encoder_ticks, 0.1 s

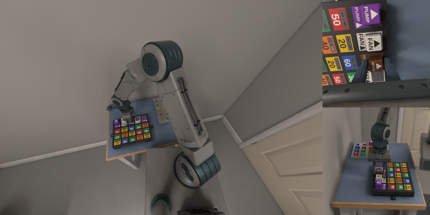R joints -28 37 25 112 -26 36 -32, 384 346 56, 1 0 -100, 98 19 1, 36. Torso joints 508. Camera -3 147 710, 59 -3 -81, -5 -100 0
1733,2469,2327,3319,1757,2462,1683,36,508

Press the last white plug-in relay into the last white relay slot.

1744,2449,2340,3320,1769,2480,1673,36,508
